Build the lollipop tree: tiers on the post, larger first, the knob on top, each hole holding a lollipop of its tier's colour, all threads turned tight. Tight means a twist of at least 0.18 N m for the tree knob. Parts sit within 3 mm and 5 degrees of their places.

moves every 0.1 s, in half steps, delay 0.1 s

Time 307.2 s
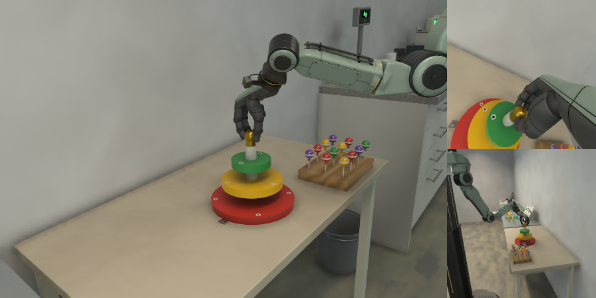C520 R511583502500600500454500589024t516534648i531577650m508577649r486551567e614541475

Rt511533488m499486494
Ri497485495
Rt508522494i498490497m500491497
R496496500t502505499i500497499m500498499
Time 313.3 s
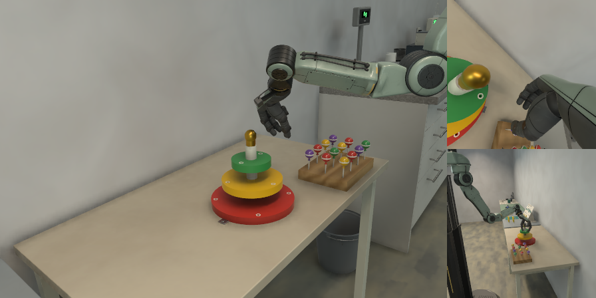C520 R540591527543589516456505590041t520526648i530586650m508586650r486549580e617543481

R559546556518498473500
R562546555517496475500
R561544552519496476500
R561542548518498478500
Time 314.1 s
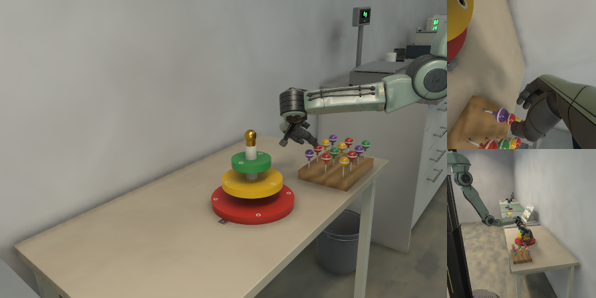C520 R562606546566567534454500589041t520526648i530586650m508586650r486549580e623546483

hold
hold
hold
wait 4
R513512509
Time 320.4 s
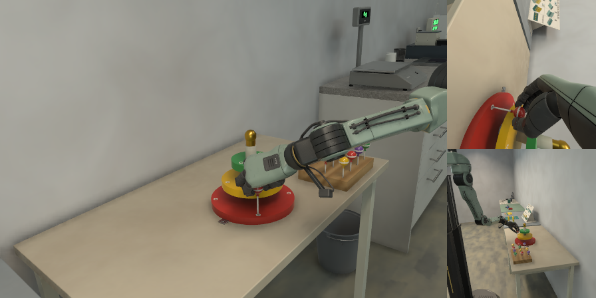C520 R513611474491567574401500488020t520535648i531574650m508574649r486552567e628547463

R500514500
R500514500t501514497i498491497m500496499
R500512500
R501506498
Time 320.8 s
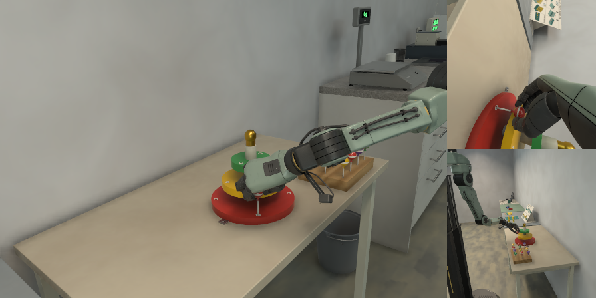C520 R513614474491567574401500488021t520535648i531574650m508575650r486552567e627547463

R501502498
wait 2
Rt502510498i499493498m500496499
Rt500503499i500498499m500499499
Rt500499500i500501500m500501500
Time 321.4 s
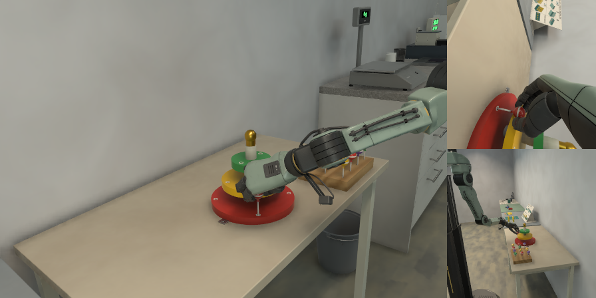C520 R513614473491567574401500488021t520535648i531574650m508575650r486552567e627547462

hold
Ri500501500m500501500
Rt500499500i500501500m500501500
Rt500497500i500503500m500503500
Rt500493500i499508500m500508500r500499504
Ri500508500r500497507
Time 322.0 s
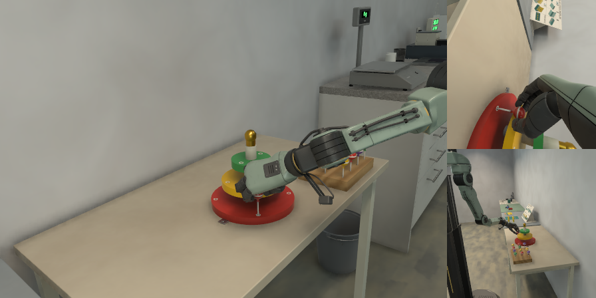C520 R513614473491567574401500488028t519531649i531578650m508578650r486552567e627547462

Rt500498500i500505500r500497508
Rt500501500r500498507
Rr500500505
R500498500r500500504
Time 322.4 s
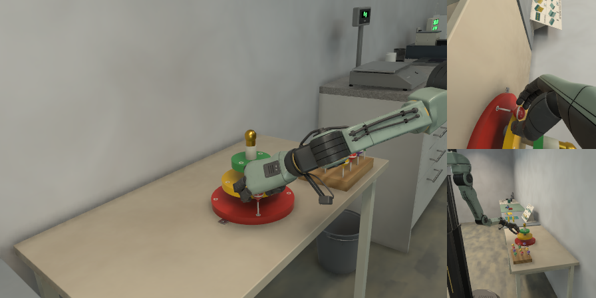C520 R513614473491567574401500488038t519528649i531585650m508584650r486548577e627547462

R500490491
R504482482
R517468484493498501500
R529458490485494499500t500499500m500501500
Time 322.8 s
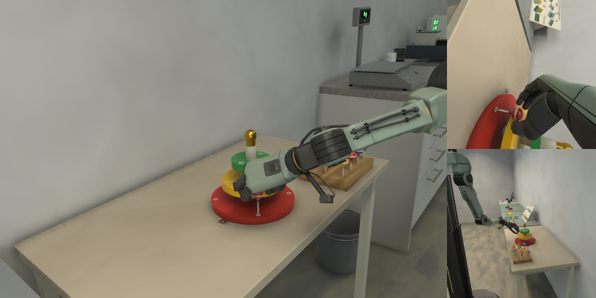C520 R514612471490568573401500487037t519528649i531585650m508584650r486548580e630548463

R543460508480494499500t500498500i500502500m500502500
R549464527478494500500
R554466535478494500500
R562466546476494499500
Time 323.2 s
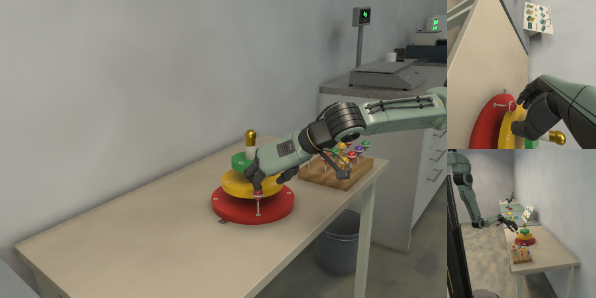C520 R524603473487578561402497482041t519526649i531586650m508586650r486548580e646553470

R571470560471494499500
R572476567469496500500
R571482568471498499500
R566486566473498500500
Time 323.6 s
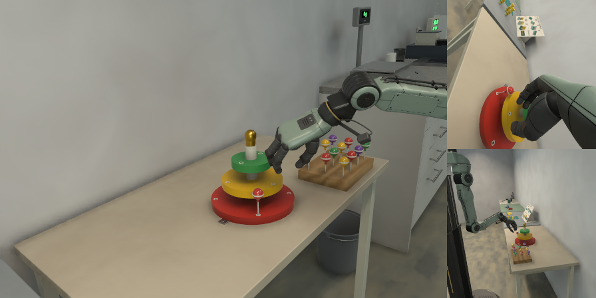C520 R539597485484590541403492479041t519526649i531586650m508586650r486548580e664555474

R559492560475500501500
R556496559477502502500
R555498556477502502500
R553498555479502503500
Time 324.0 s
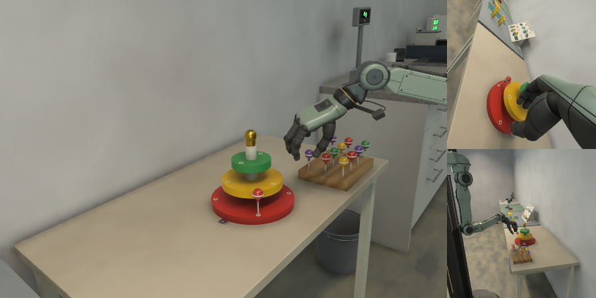C520 R553596497482596523403486480041t519526649i531586650m508586650r486548580e674554471

R551500554479504501500
R551502554479506503500
R551506554480506504500
R552506552480506504500
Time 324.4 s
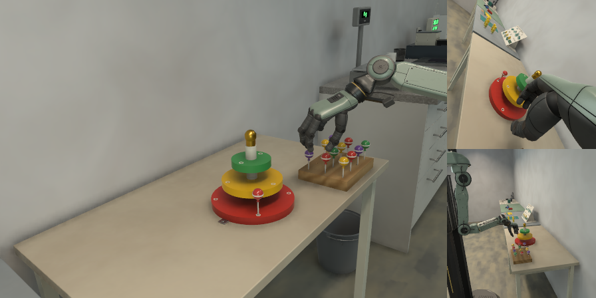C520 R564596508479597507403480486041t519526649i531586650m508586650r486548580e676554466

R552506552479506505500
R555508552479506507500
R555510552479506507500
R556510550481508506500
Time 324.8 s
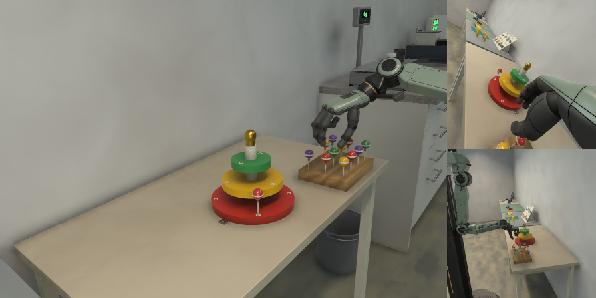C520 R577597519472596492404472494041t519526649i531586650m508586650r486548580e673554463

R558512549481508506500
R561514548479508507500
R565514550478508509500
R567516549477508511500
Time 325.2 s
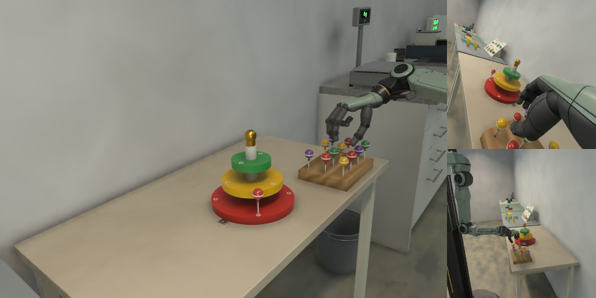C520 R590599529464591479407464505041t519526649i531586650m508586650r486548580e667554465

R561520539479508510500
R547522527484506505500
R526516515490504502500
R509508504
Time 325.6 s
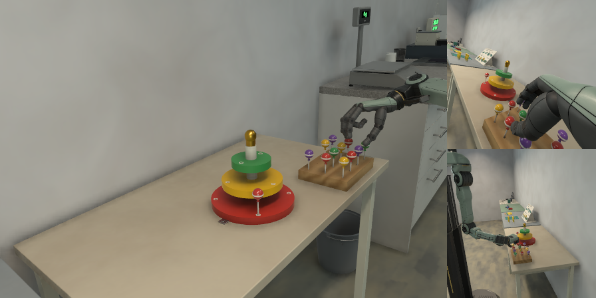C520 R601602537455584470411457515041t519526649i531586650m508586650r486548580e665555470

hold
hold
hold
hold
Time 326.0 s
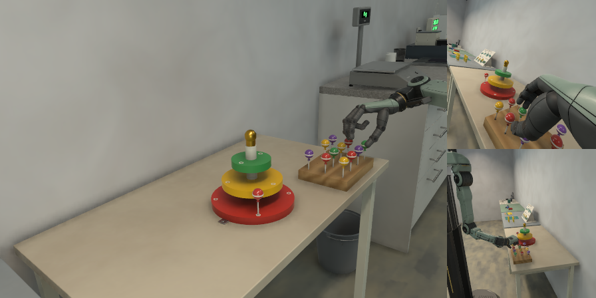C520 R602603537455584469411458516041t519526649i531586650m508586650r486548580e665555470

hold
R489516495
R479534488
R477542484
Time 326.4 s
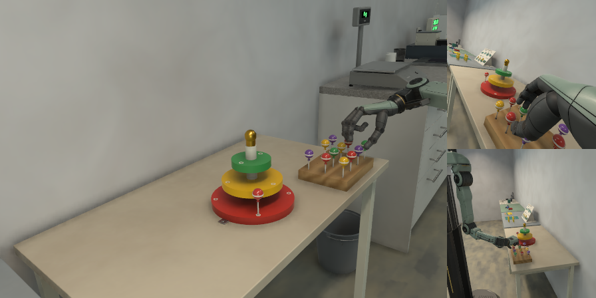C520 R600606535455584469410458516041t519526649i531586650m508586650r486548580e665555470

R477542484t500502500i500496500m500498500
R484530488500500500500t500506500i500493500m500495500
R490518493t500509500i500490499m500491500
Rt500511500m500490500
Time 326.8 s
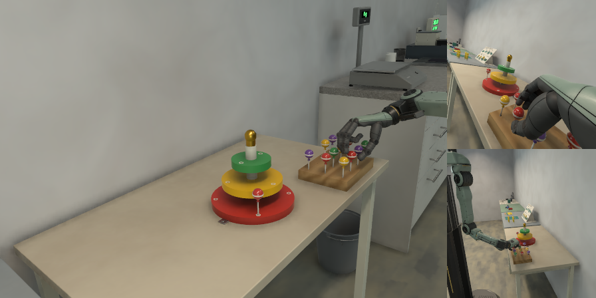C520 R596613533456584469410458516030t519531649i531579650m508581650r486548580e665555470

R501502498t500504500i500494500m500495500
Rt500498500i500501500m500495500
R500500500t500504498i500498499m500498498r500500499
Rt501510497i499496498m499496498r500500497
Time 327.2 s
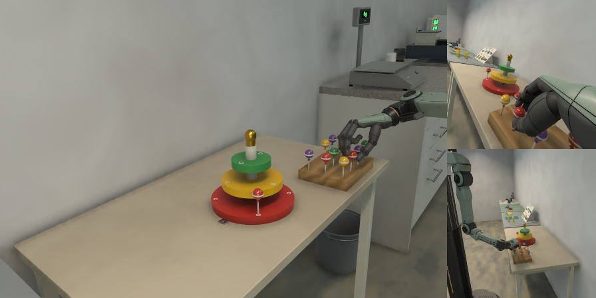C520 R596614533455584469410458516023t519534649i531577650m509576650r486548580e665555470

Rt501513497i499495499m499496498r500500496
R500496500t501509498i499497499r500500496
R500482500i500496499r500500497
R500466500r500500497
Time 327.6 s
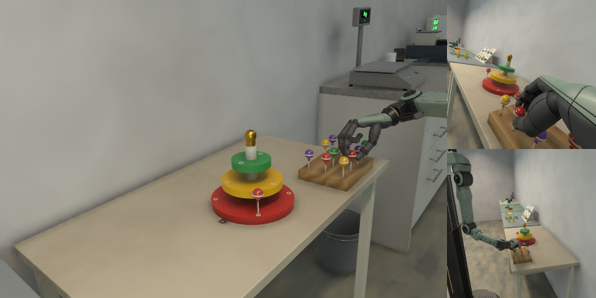C520 R596612533455584469410458516021t520536648i530576650m508576650r486548575e665555470

R500450500t501509498r500501497
R496440500i499495499m500495498r500501497
R479436505t501510498i499494499m500494498r500501497
R459436511497498501500t501511497r500501497
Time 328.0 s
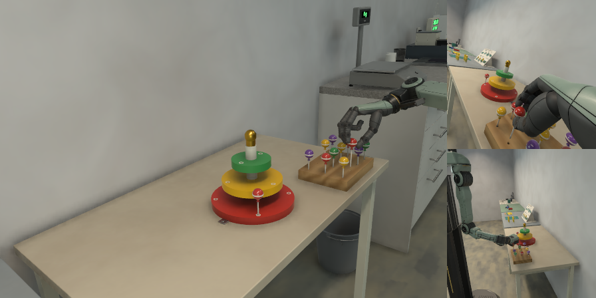C520 R594600533456584469410459516021t520536648i531576650m508576650r486549571e666555468

R436444513499496502500t501512497m500494498r500501497
R417454515t501513497i499493498m500493498r500501498
R406466510500498500500r500502499
R402476505500498500500
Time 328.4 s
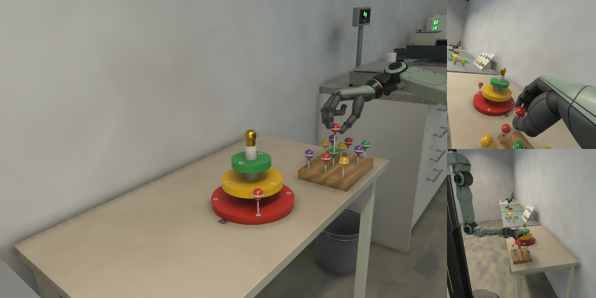C520 R577589536457584468410459513020t519536648i531575650m508576650r486551568e664555476

R399490502499498502500
R399500497499498502500
R399510493501498503500
R400518491501498503500
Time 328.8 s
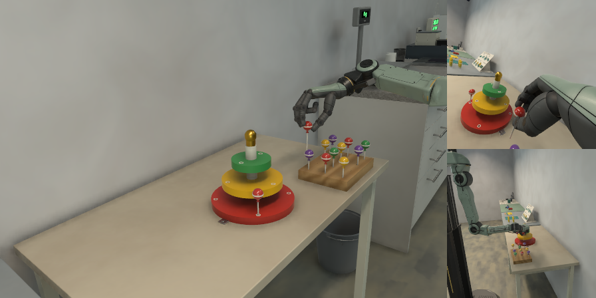C520 R554588535458584466409459511020t519536649i531575650m508575650r486552568e656554486

R401524489
R403530488502500501500
R404534486502498501500
R406536487
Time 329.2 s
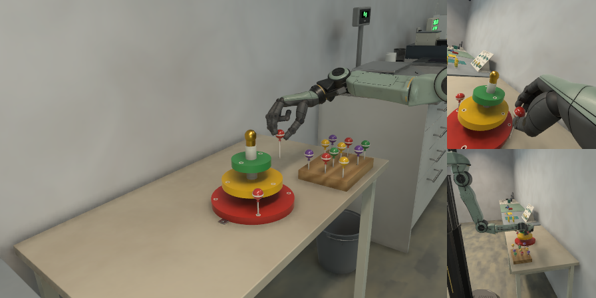C520 R532595533458584466409459509020t519536649i531575650m508575650r486552568e644551495

R408538488499498502500
R414540489
R436536493502500501500
R462530497
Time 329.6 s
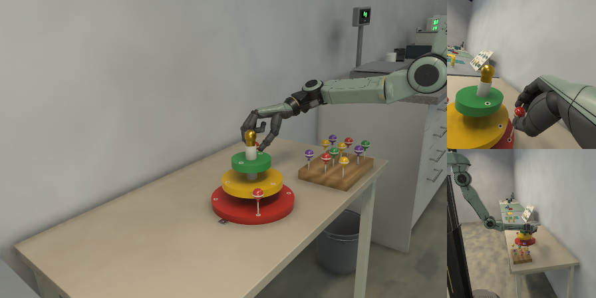C520 R514602531459584464409459508020t519536649i531575650m508575650r486552568e629545502

R484518501
R497506501
hold
hold
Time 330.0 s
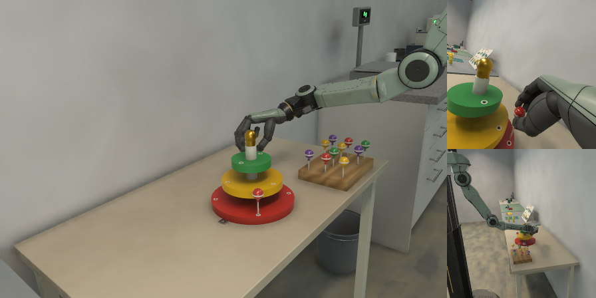C520 R512605531458584465409458508020t519536649i531575650m508575650r486552568e627543503

hold
hold
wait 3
R499508502
R497518505
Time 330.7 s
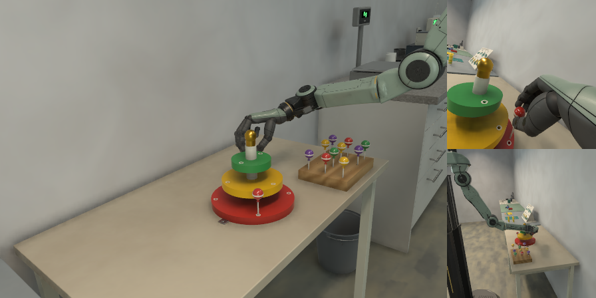C520 R512605531458584465409458508020t519536649i531575650m508575650r486552568e627543503

R496518504
R496516503
R498514499
R498512499
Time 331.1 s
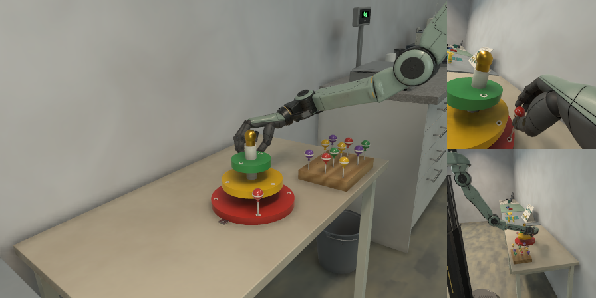C520 R511609531458584465409458508020t519536649i531575650m508575650r486552568e624541505

R498512499
R498514499
R499516497
R499514497
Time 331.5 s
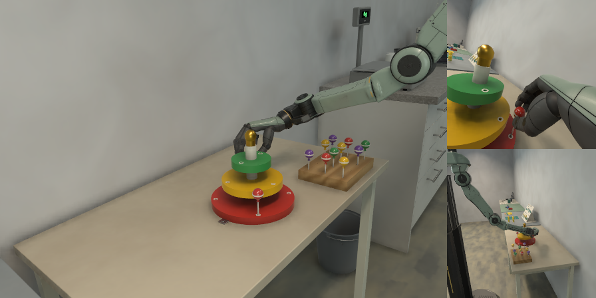C520 R510613531458584465409458508020t519536649i531575650m508575650r486552568e622540507

R501510498
R501506498
hold
hold
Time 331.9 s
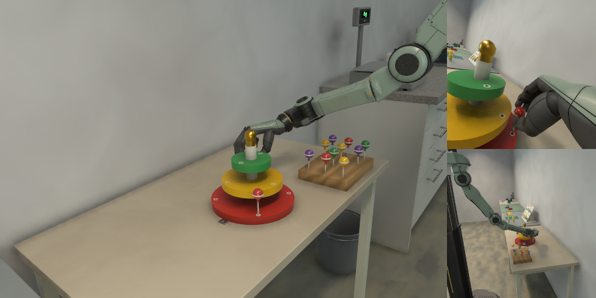C520 R511614531458584465409458508020t519536649i531575650m508575650r486552568e622539507

Rt500510497i499495498m500495498
R500500500t500503499i500498499m500498499
Rt500499500i500501500m500501500
hold
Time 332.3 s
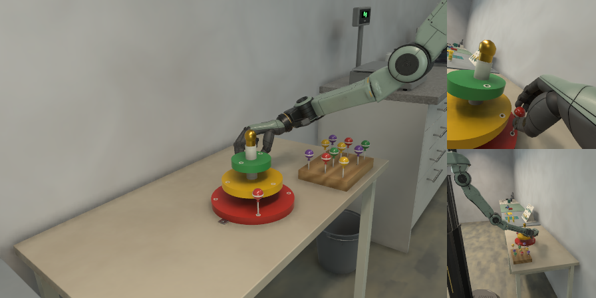C520 R511614531458584465409458508022t519535649i531576650m508576650r486552568e621539507

Ri500501500m500501500
Rt500499500i500501500m500501500
Rt500497500i500503500m500503500
Rt500493500i500507500m500507500r500498503
Rr500499506
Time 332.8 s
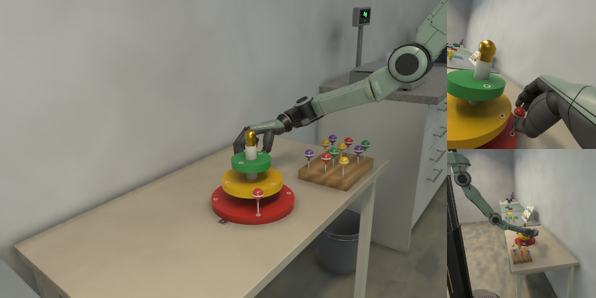C520 R510614531458584465409458508030t519531649i531580650m508580650r486551569e621539507

Rt500497500r500499506
Rr500499506
Rr500498505
R502498501r500498505
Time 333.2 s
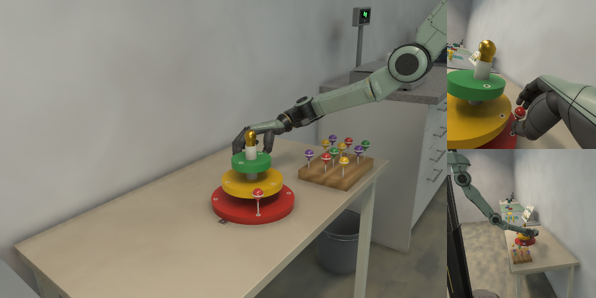C520 R510614531458584465409458508037t519528649i531584650m508584650r486549577e621539507

R506488505
R513476511502498501500
R524466514508494502500
R539462515516492503500t500499500i499502500m500502500
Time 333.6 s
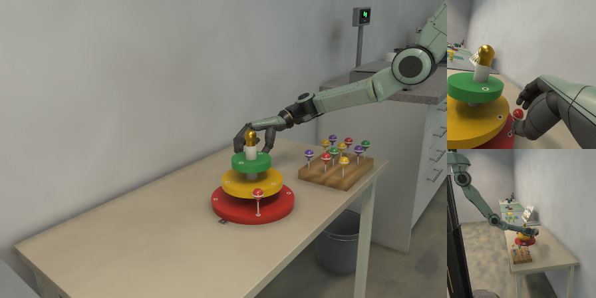C520 R514610533459585467410458505037t519528649i531584650m508584650r486548580e626542505

R559462516522488506500t500498500
R577466516525486508500i500502500
R590474516527484509500
R598482515530482508500
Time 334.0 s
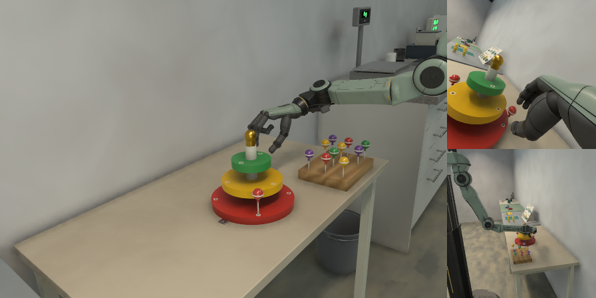C520 R530602537457588479412454488041t519526649i531586650m508586650r486548580e640549498

R600488514530482508500
R601492512530484508500
R601492512530484508500
R600492514530482508500
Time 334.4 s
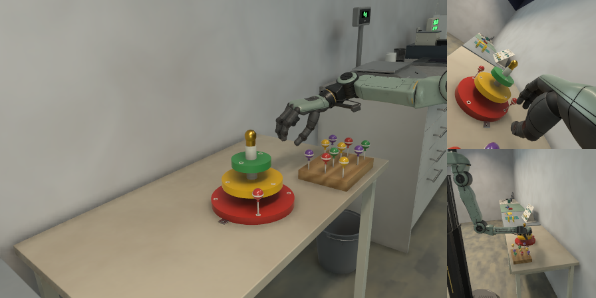C520 R552599540453588495418454466041t519526649i531586650m508586650r486548580e653553489

R599494516530482506500
R599496516530484506500
R598496517530484508500
R600496518530484508500
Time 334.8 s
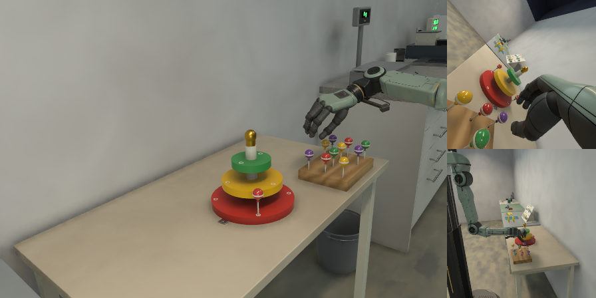C520 R574598544447584509426460446041t519526649i531586650m508586650r486548580e661555481

R599498520530484506500
R598500524530484506500
R597504530530484506500
R595512533531484504500
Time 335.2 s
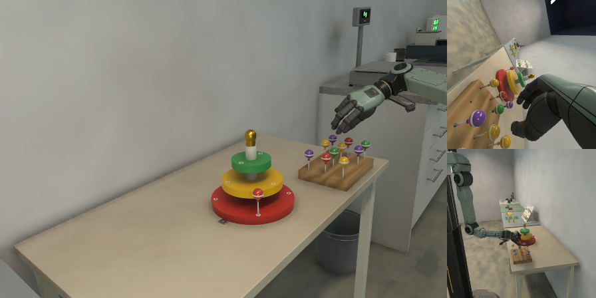C520 R596597549440577522436470429041t519526649i531586650m508586650r486548580e664555477

R585524540531484504500
R573534547529484505500
R550536543522488504500
R524532532516492503500
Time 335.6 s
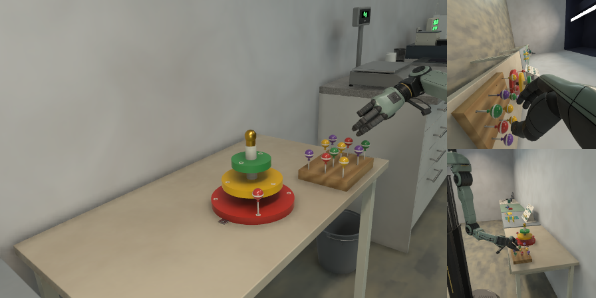C520 R612603558434568531445484418041t519526649i531586650m508586650r486548580e665555483

R509520518509496500500
hold
R500500500501500498500
hold
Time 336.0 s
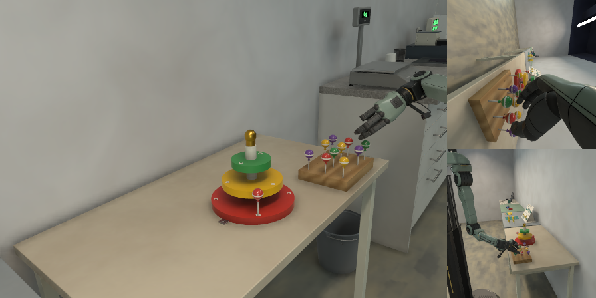C520 R613605560433567532447487416041t519526649i531586650m508586650r486548580e665554485

hold
R499500502
hold
hold
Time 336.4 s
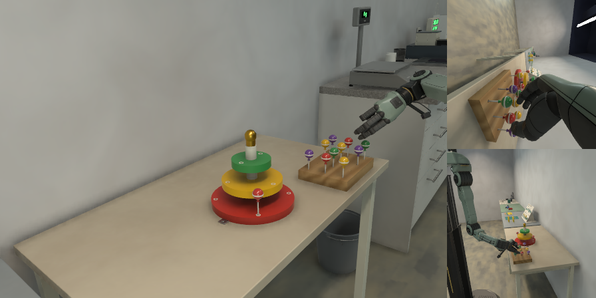C520 R613605560433567532447487416041t519526649i531586650m508586650r486548580e665554485

R486512506
R473526514
R465532516
R465534516t501502500i500499500m500498500
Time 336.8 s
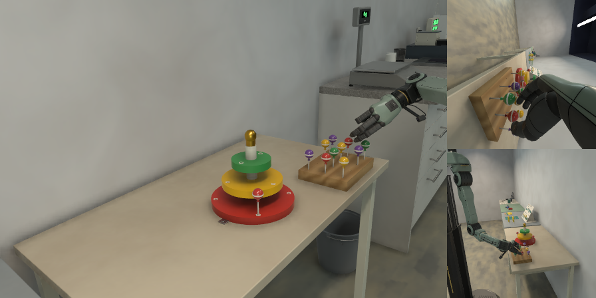C520 R608610563433567532447487416041t519526649i531586650m508586650r486548580e664554489

R474524512t501506500i500495500m500494500
R487514505t500509500i500492500m500491500
R495506502t500511500i500490500m500489500
Rt500504500i500495500m500494500
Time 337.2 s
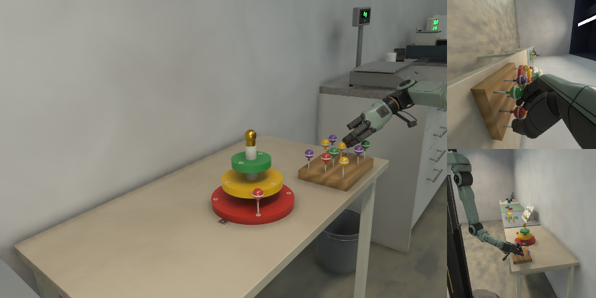C520 R604614564433567532447487416024t519535649i531578650m508577650r486548580e663553492

Rt500498500i500495500m500499499
Rt500503499i499499500m500497499
Rt501510498i499497499m500495498r500501497
Rt501514496i499496498m500493497r500500496
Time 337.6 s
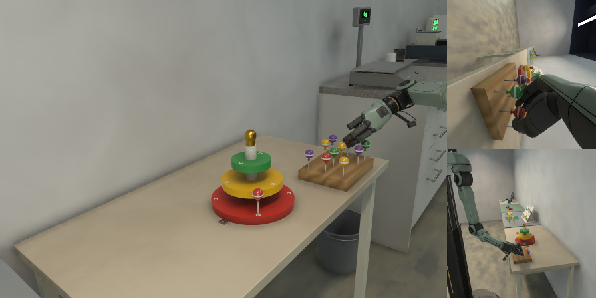C520 R604614565433567532447487416022t520535649i531576650m508576650r486548579e663553492

R500496500t501510498i500496499m499494498
R500482500t500510498r500500497
R500464500r500500497
R500450500m500494498r500500497
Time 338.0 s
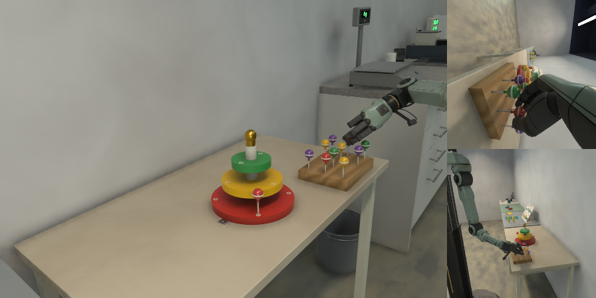C520 R604610565433567532447487416021t520536649i531576650m508576650r486549574e663554491

R496440498r500501497
R478438494500492500500t501511497i499495499m500493498r500501497
R455440487500486500500t501512496i499494498m500492497r500501497
R435448473499482502500t501514496r500501497
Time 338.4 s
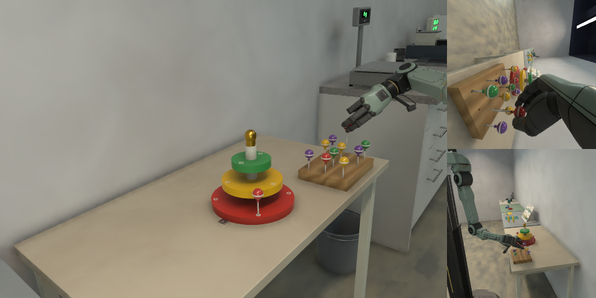C520 R599596563432567529451488414021t520536649i531576650m508575650r486550570e662554490

R423460458499482502500i499494498
R421472443499482502500r500501498
R425484434499480502500r500502499
R431496428501480503500
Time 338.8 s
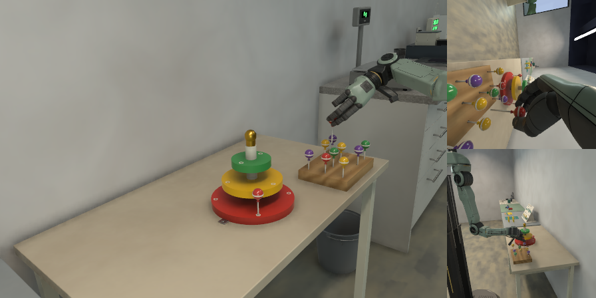C520 R584590553429568520462487408020t520536648i531575650m508575650r486551568e660554490

R435504423501480503500
R439510421499480502500
R439516421499480502500
R440522422499480502500
